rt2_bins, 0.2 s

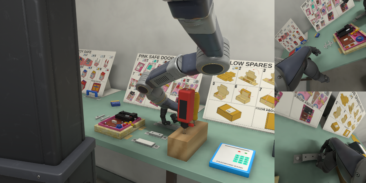R 550 -144 15, 4 -6 -100, 61 -79 7, 5, tips 17 33 107, 18 62 108, 6 44 74, -10 40 66, -21 39 60. L 428 266 129, 0 0 -100, -98 17 0, 90, tips 15 6 124, 23 -99 125, 6 -99 125, -10 -40 66, -21 -39 59. Base. Camera -414 -250 428, 93 25 -27, 26 -97 -1

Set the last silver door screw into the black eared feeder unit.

0 127 128 125 130 129 128 242 128 128 128 128 128 128 128 128 128 128 128 128 128 128 128 128 128 128 128 128 128 15 128 128 128 128 128 128 128 128 128 128 128 128 128 128 128 128 128 128
